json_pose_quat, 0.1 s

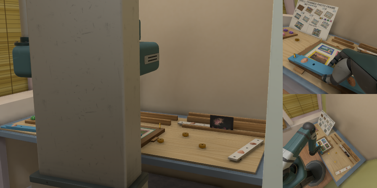R 381 199 857, 3 45 -89, 100 -7 0, 17, tips 15 24 124, 15 67 125, 7 45 63. Base. Camera -751 -404 1259, 91 37 -19, 37 -93 -1
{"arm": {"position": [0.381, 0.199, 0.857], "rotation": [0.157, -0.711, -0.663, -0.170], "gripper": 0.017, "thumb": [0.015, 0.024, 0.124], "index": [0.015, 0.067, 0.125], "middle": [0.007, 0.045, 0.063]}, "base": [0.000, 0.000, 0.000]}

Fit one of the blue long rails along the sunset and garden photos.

{"arm": {"position": [0.381, 0.199, 0.853], "rotation": [0.158, -0.711, -0.664, -0.170], "gripper": 0.002, "thumb": [0.016, 0.036, 0.121], "index": [0.017, 0.055, 0.122]}}
